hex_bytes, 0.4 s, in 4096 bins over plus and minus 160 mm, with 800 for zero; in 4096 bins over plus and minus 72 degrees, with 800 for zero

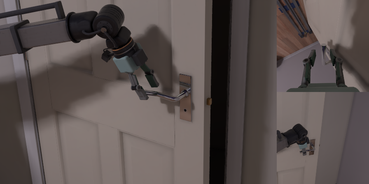R 5 493 1201, 42 90 12, 56 -36 75, 44. Camera 1469, -2 39 92, 100 4 0

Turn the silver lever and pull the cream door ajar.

7DD63548D800800800144
